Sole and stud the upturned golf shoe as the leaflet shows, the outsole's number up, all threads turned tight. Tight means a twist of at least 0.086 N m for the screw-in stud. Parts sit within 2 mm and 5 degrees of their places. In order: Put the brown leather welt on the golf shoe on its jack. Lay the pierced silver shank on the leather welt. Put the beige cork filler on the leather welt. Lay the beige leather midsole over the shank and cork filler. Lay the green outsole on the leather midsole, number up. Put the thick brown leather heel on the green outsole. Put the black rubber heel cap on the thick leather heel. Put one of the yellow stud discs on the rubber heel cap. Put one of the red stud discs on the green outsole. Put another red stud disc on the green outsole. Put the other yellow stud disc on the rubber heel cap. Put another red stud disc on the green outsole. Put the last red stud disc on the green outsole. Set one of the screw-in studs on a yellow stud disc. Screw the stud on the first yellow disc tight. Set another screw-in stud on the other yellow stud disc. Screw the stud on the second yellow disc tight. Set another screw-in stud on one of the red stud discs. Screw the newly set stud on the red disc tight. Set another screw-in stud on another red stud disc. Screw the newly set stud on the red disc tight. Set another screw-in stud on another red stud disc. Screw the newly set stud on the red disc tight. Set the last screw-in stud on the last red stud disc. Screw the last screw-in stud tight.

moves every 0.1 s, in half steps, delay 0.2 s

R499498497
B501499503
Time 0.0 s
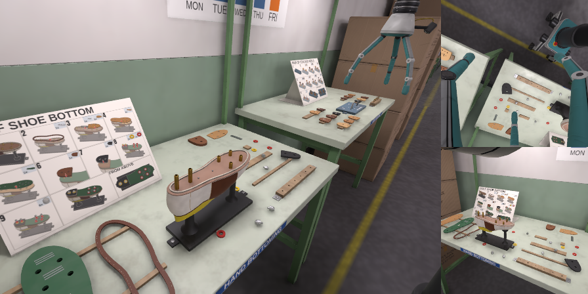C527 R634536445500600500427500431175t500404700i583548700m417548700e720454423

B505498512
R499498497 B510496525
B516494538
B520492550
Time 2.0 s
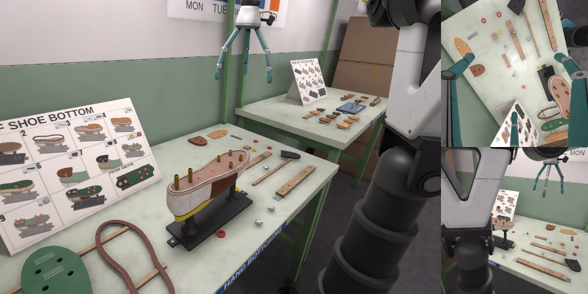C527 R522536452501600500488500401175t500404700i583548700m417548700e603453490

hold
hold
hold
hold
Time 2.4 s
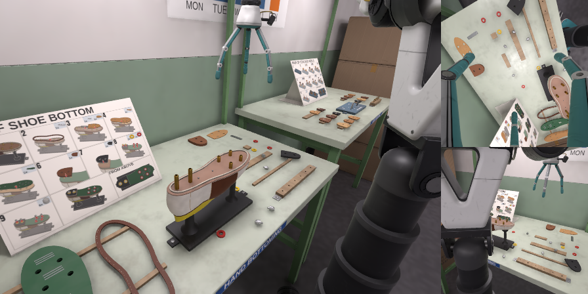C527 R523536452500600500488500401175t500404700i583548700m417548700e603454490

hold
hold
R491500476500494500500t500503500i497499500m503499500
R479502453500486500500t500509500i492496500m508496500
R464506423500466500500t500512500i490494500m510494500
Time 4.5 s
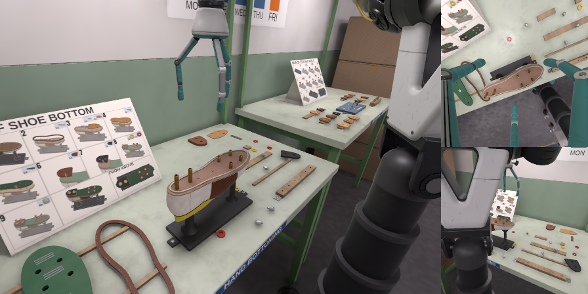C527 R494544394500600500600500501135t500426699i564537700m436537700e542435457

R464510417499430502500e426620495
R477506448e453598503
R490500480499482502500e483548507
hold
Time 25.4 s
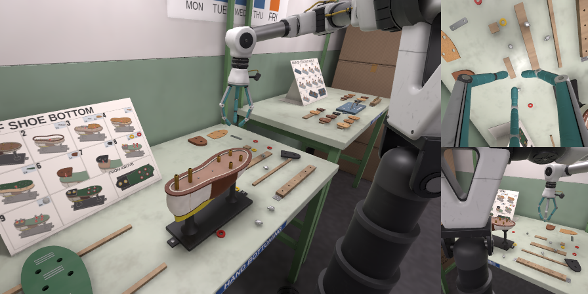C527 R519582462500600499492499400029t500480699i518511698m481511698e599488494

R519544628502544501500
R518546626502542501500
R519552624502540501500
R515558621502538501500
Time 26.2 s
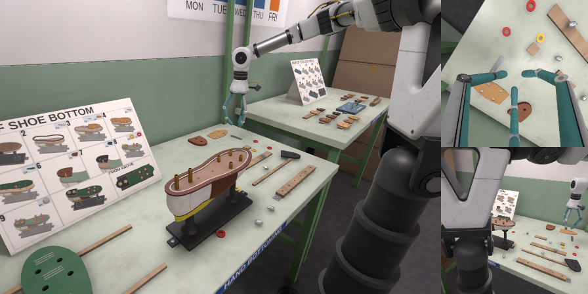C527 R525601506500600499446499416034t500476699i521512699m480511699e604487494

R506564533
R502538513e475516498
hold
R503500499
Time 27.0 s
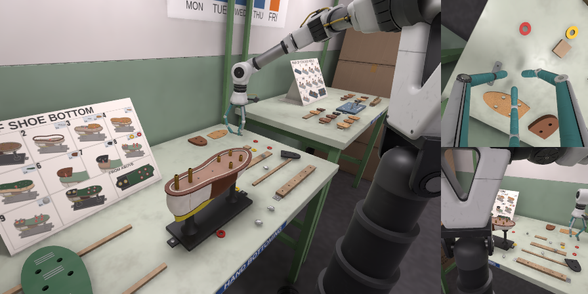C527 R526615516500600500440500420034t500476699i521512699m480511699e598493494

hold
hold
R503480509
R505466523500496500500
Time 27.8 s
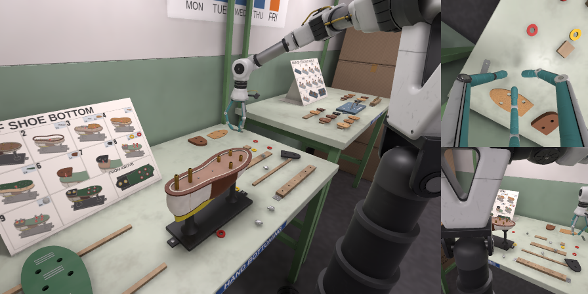C527 R527613523500600500443500418034t500476699i521512699m480511699e598493494

R505534516502494501500
hold
hold
hold
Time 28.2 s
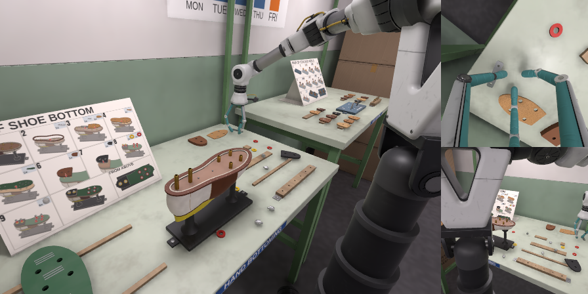C527 R527619529500600500446500416034t500476699i521512699m480511699e594496493

hold
hold
hold
R499494496
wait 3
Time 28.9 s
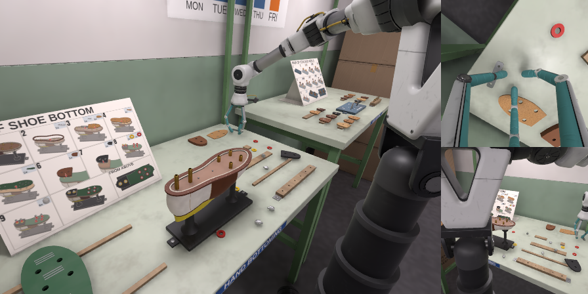C527 R527619529500600500446500416034t500476699i521512699m480511699e594497493

R504476501
R505458512500498500500
R507460538500494500500
R509482557500492500500
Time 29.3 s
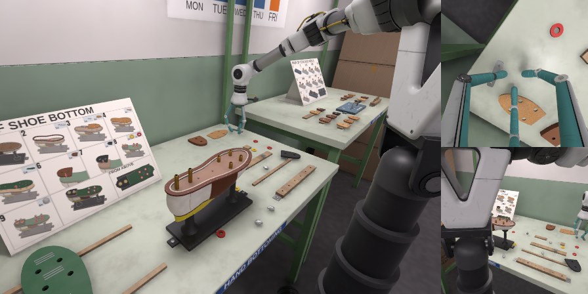C527 R528617530500600500447500416034t500476699i521512699m480511699e595495493

R508514553500492500500
R506534533
R505530512
hold
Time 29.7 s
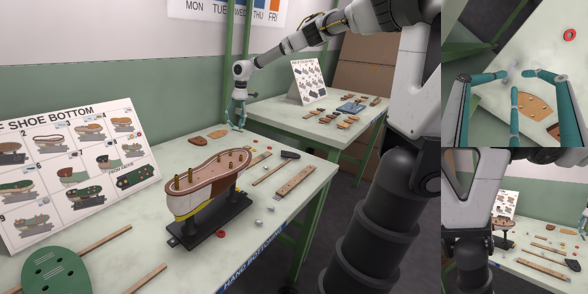C527 R528616538500600500450500413034t500476699i521512699m480511699e593497493

hold
hold
R503504497
R501512496500498500500
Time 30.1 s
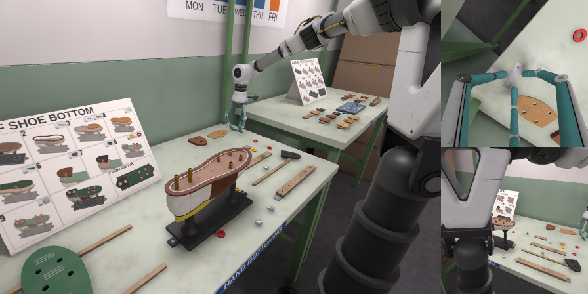C527 R529619539500600500450500413034t500476699i521512699m480511699e591500492

R501512496t500505500i496498500m504498500
hold
hold
Rt500505500i496498500m503498500
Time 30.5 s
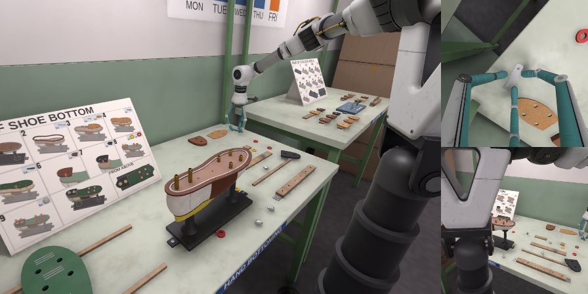C527 R529621539500600500451500413030t500479699i519511699m482510699e590501492

Rm503498500
Rt500505500i497498500m503498500
Rt500504500i497498500m503498500
Rt500504500i497498500m503498500
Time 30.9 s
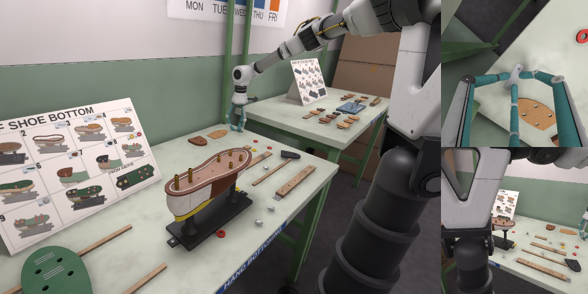C527 R529621539500600500451500413019t500485699i514508699m486508699e590501492

Rt500499500i497498500m504498500
Rt500499500i496498500m499500500
Ri496498500
Ri496498500
Ri496497500
Ri496497500
Ri496497500m500501500
Ri496497500
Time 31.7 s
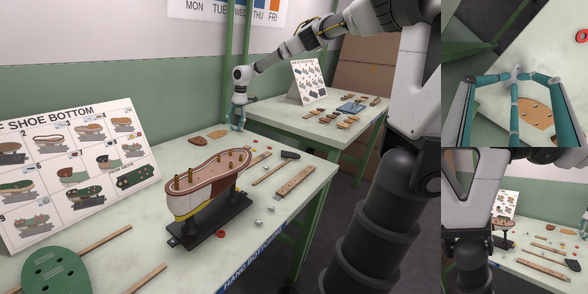C527 R529621539500600500451500413015t500484699i509506700m486507699e590501492

Rt500504499i496497498m504498499
Rt500507497i492495496m509495497
R501498496
R501490496
R501484496
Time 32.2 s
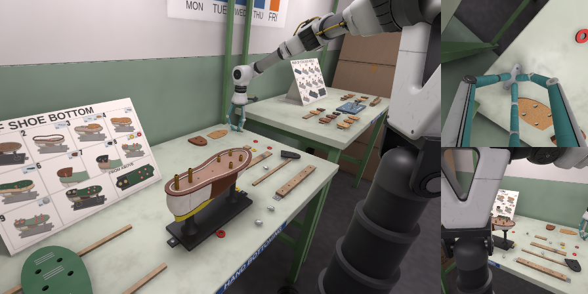C527 R529621539500600500451500413007t500487698i504505698m491506698e590501492

R501476496t500505499
R501476496
hold
R503490497
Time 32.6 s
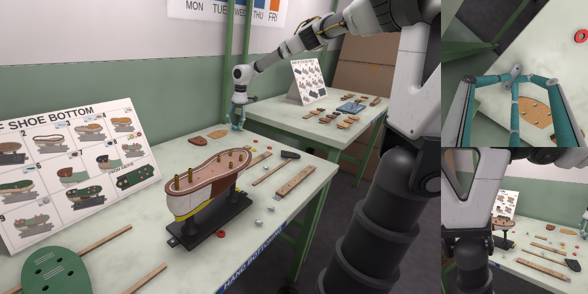C527 R529620539500600500451500413006t500487698i504505698m493505697e591500492

hold
hold
R501474485
R497454472500498500500
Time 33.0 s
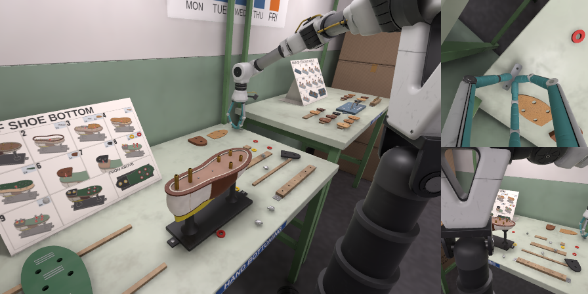C527 R529618539500600500451500413006t500487698i504505698m493505697e592499492

R491432444500494500500
R486426420500488500500
R483426396500482500500
R481432382500478500500
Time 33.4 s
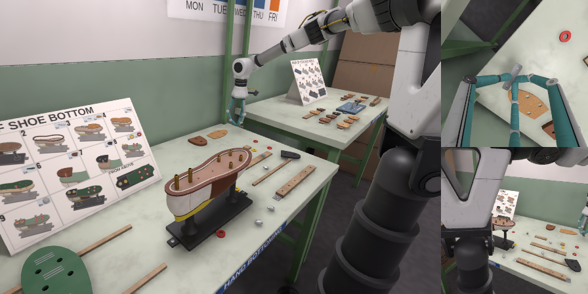C527 R528611534500600500453500412006t500487698i504505698m493505697e595495493

R480438376498474499500
R478442373498472499500
R479446371498470499500
R480450369498468499500
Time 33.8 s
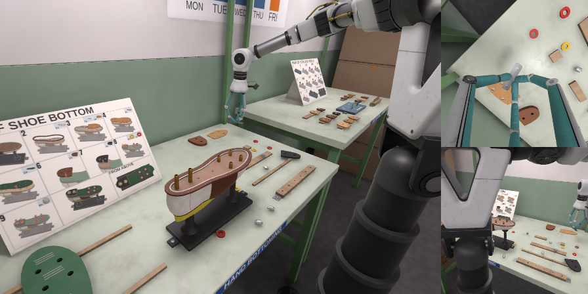C527 R524600514500600501465500406006t500487698i504505698m493505697e603488494

R480454369498468499500
R478454369498468499500
R478456367500466500500
R478458367500464500500
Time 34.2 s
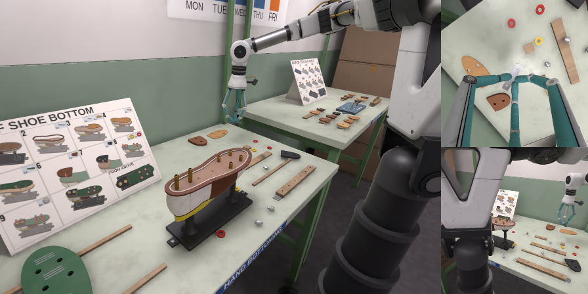C527 R520592493500600500483500401006t500487698i504505698m493505697e604486494

R478460367500464500500
R478460367499464497500
R476460366499464497500e444512498
R478460367498464499500
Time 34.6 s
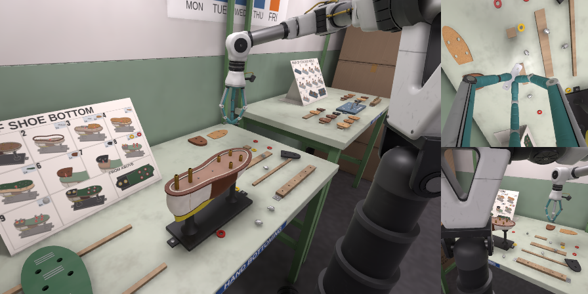C527 R516584468499600501506501400006t500487698i504505698m493505697e598489494

R478460367500464500500
R480462367500464500500
R478462367500464500500
R478464367498464499500
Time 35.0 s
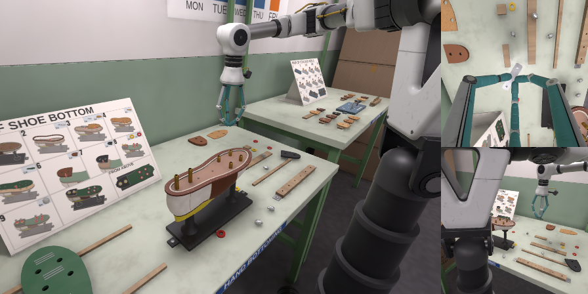C527 R512578445499600500527501404006t500487698i504505698m493505697e585491492

R476462366498466499500e400514470
R478464367498466499500e395510461
R479466365500468500500
R479468365500468500500
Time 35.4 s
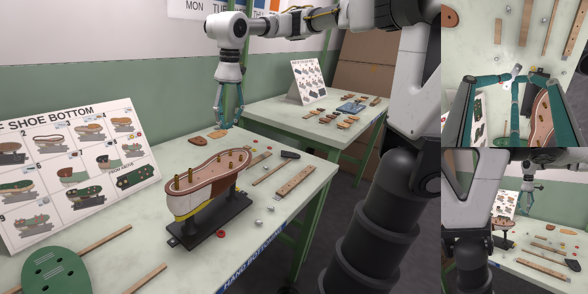C527 R508573425500600500544500410006t500487698i503505698m493505697e573494489

R479470365500470500500
R479472365500472500500
R477476364500474500500
R477482364500476500500e396504413
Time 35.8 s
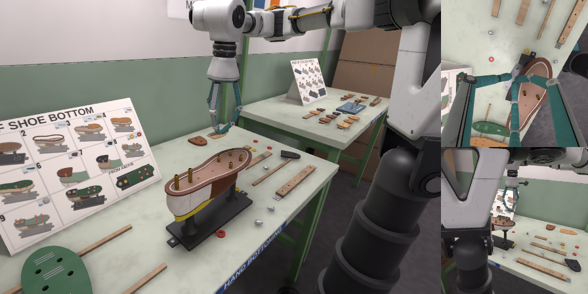C527 R504568403500600500560500420006t500487698i503505698m493505697e552496480

R477494364500480500500
R479508371499484502500
R484534400
R492556434
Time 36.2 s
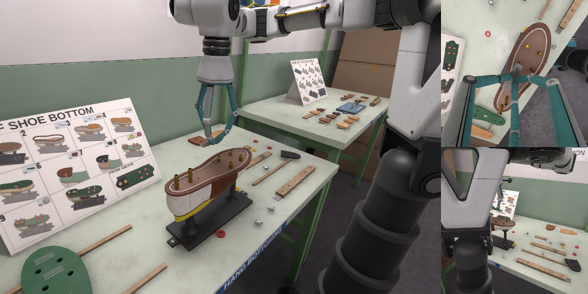C527 R500566380501600500571500429006t500487698i503505698m493505697e533497464

R497568470
R502564488
R501540498
hold
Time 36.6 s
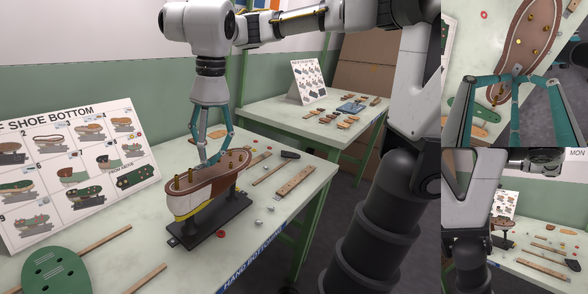C527 R498575369500600500573500431006t500487698i503505698m493505697e525502453

hold
R503500497
hold
hold
hold
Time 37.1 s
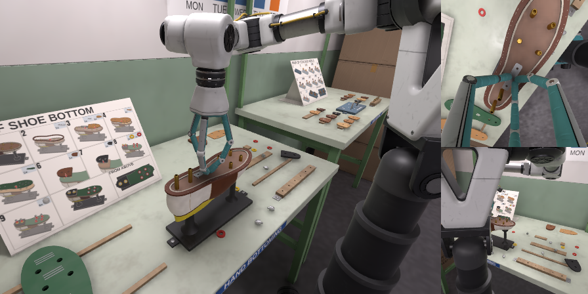C527 R498579369499600500573500431006t500487698i503505698m493505697e526505453

hold
hold
R503500499
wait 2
R503504499
R503508499
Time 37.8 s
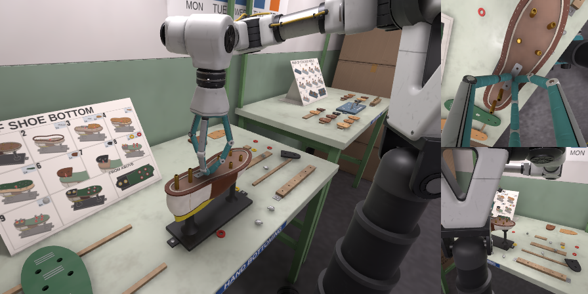C527 R498579369499600500573500431006t500487698i503505698m493505697e526505453

R503508499
hold
hold
hold
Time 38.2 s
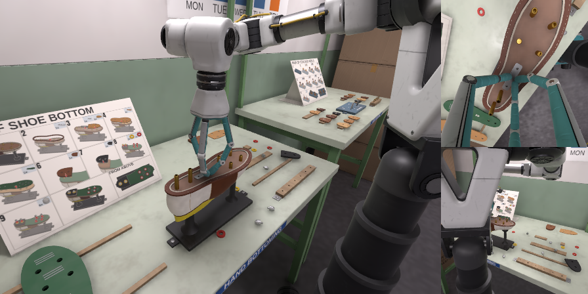C527 R498581369500600500573500431006t500487698i503505698m493505697e526506453

R501500498
R501504498i497495498m502498499
Rt500502499i501498499m499500500
Rt500496500i509502501m493503501
Rt500492501i515505502m489505502
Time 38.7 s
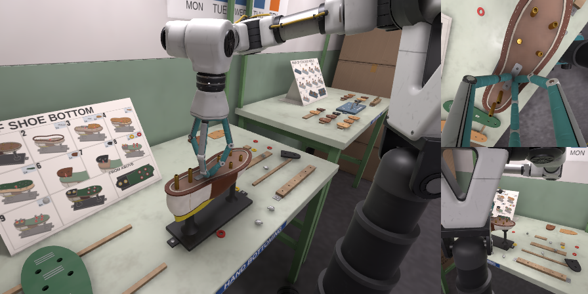C527 R498581369500600500573500431006t500487698i503505698m493505697e526506453

Rt500491502i515506502m490505502
Rt500491502i508504501
Rt500497501i504503501
Ri503502501
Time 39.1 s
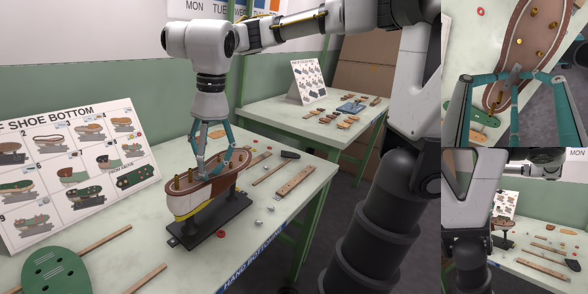C527 R498581369499600500573500431027t500480699i517509699m483510699e526506453

Rt500498501
Rt500498500m498502500
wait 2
Rm499502501
Rt500501500i503501501
R503496497
R503478497
R503456499t500498500i505503501m496503501
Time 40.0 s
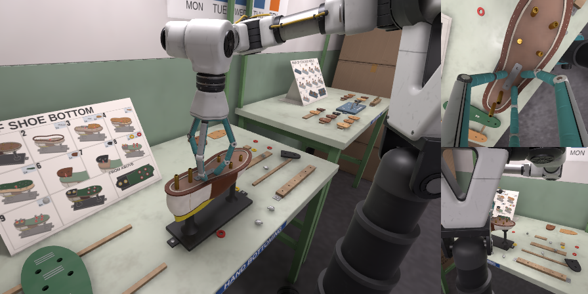C527 R498581369499600500573500431031t500477700i519511699m481511699e526506453

R502432501t500492500i507504500m491505500
R503424511500498500500t500486500i510506499m488506500
R503430541500494500500t500483500i513507499m486507499
R503448575501486498500t500483500i514508500m486508500
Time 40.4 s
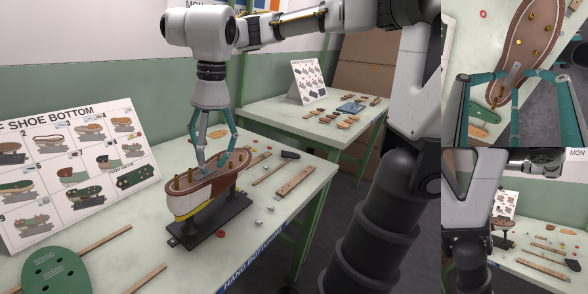C527 R498572370499600500573500431049t500469700i527515700m473516700e526502454

R505472607501478498500t500484500i514508500m486508500e570472584
R504494623501472498500i510506500e584474591
R506510630502468501500e595480590
R505518632502464501500
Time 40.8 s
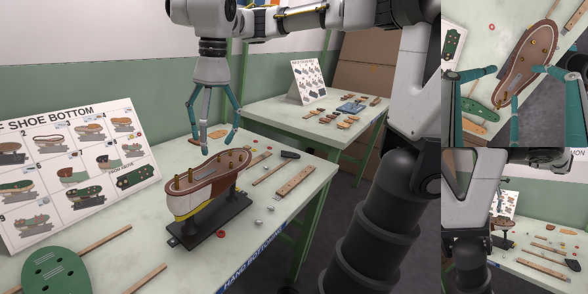C527 R498566383500600500578500438085t500450700i542524700m458524700e531498462

R504524630502460501500
R504530630500458500500
R503532627500456500500
R505534628500454500500
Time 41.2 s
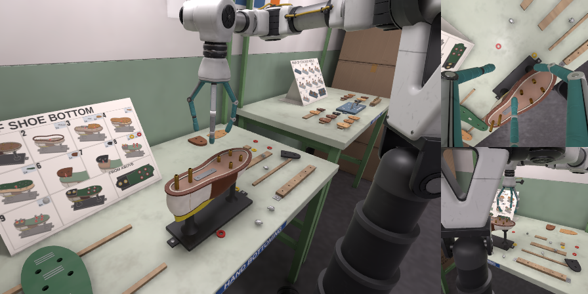C527 R499569406500600500590500456091t500448700i545526700m455526700e548495477

R505534628502452501500
R505536628502452501500
R505536628502452501500
R505538628502452501500
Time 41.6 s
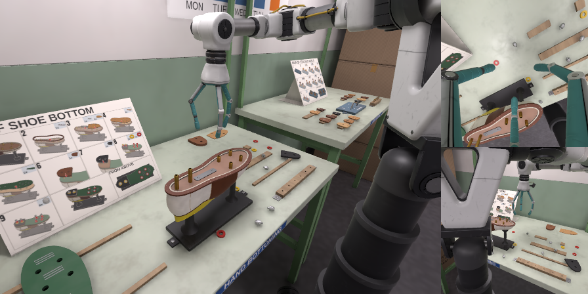C527 R499576431500600500599500485091t500448700i545526700m455526700e567494487

R505538628502450501500
R505538628502450501500
R503540625499450502500
R503540625499450502500
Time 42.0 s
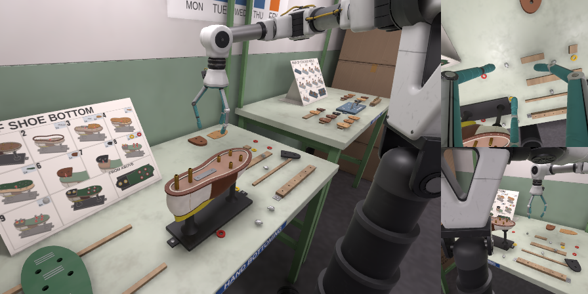C527 R500583453500600500599500514091t500448700i545526700m455526700e578493491

R505542626502452501500
R505542626502454501500e520496504
R504544623502454501500
R504546623501456503500
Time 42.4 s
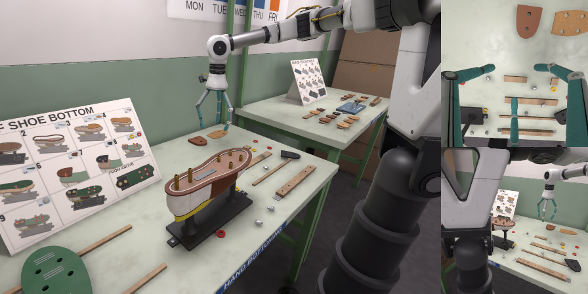C527 R500591475501600500591500542091t500448700i545526700m455526700e584493492

R504548623501458503500
R505552621501460503500
R503556619502462501500
R505560615502466501500
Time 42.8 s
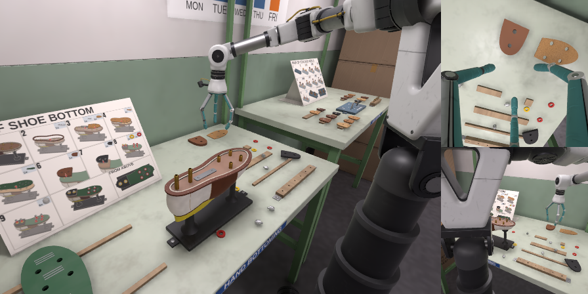C527 R500599494500600499580500561091t500448700i545526700m455526700e584494492

R503564606502472501500
R504568592502480501500
R504564566502488501500
R503554541
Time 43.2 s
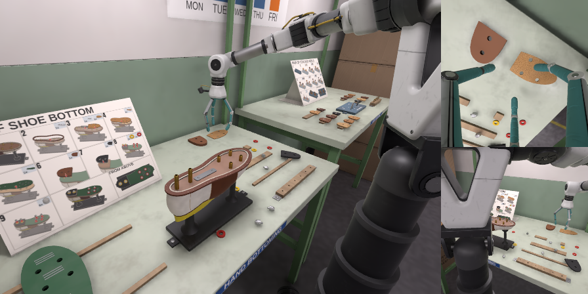C527 R501611515501600499566500576091t500448700i545526700m455526700e578501489

R502534520
hold
hold
hold
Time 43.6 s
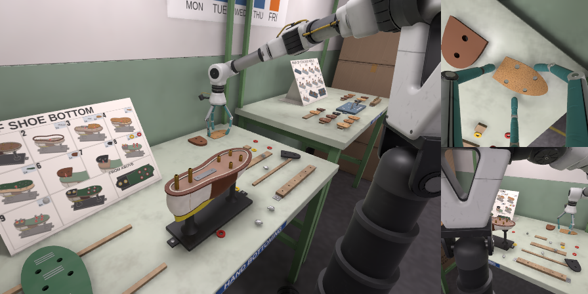C527 R501619521501600499564500577091t500448700i545526700m455526700e574506487

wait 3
R501494496
hold
R501494496
hold
hold
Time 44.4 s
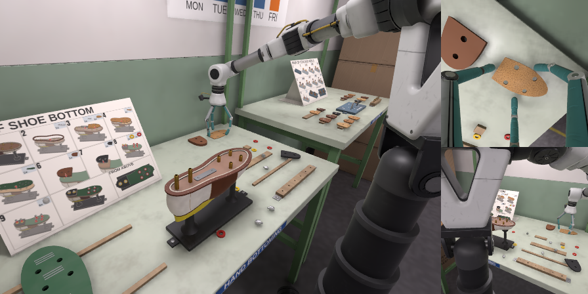C527 R501619521500600500564500577091t500448700i545526700m455526700e574506487

R501504496
R501512496t500503500i498499500m502499500
R502514494t500508500i493496500m507496500
Rt500512500i490494500m510494500
Rt500512500i490494500m510494500
Rt500512500i496498500m504498500
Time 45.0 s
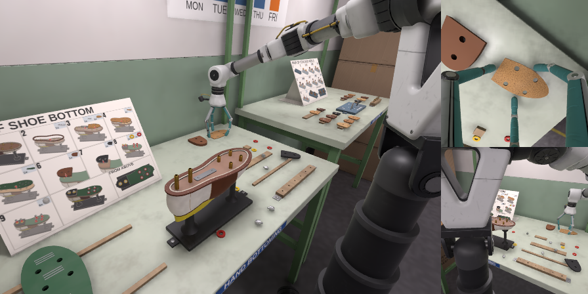C527 R500621521500600500564500577082t500453700i541524700m459524700e573507487

Rt500502499i495498499m504498499
R503498499t500506499i491495499m510495499
R503492499i491495499m510495499
R503482497
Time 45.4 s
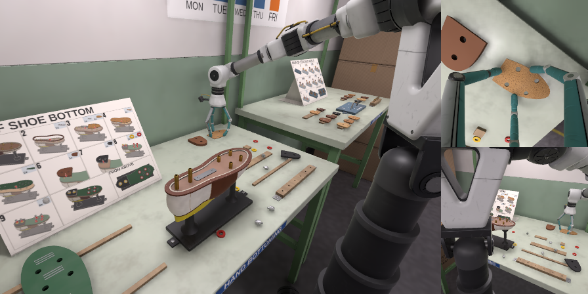C527 R500621521500600500564500577068t500462699i537520699m464520700e573507487

R503472497
R503464497
R503470497
hold
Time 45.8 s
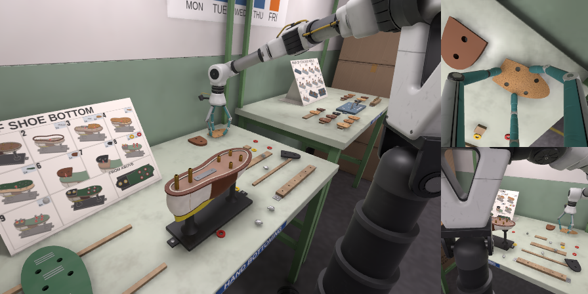C527 R500618521500600500564500577067t500462699i537520700m464520700e574506487

hold
hold
R502474486
R503452472
R505430445
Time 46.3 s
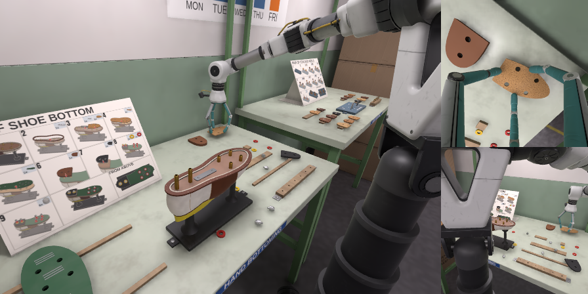C527 R501616521500600500564500577067t500462699i537520700m464520700e576504488

R507422420
R509424396500498500500
R509428381
R512434373
